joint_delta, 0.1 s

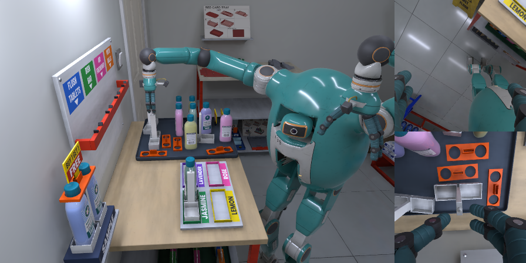R joints 80 92 -60 76 100 -96 -53, 467 -524 187, 2 2 -100, 51 86 3, 25, tips 0 -22 146, 12 21 147, -12 21 146. L joints 13 134 32 123 -38 88 -42, 270 255 316, 0 0 -100, 0 -100 0, 126, tips 0 75 145, 12 -74 147, -12 -74 147. Torso joints 470. Base. Camera 956 521 676, -51 -72 -47, -81 58 0

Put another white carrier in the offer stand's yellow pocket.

R514508453513514533501493t500504500i500496500m500497501 L503499501500500502501500 B500500500
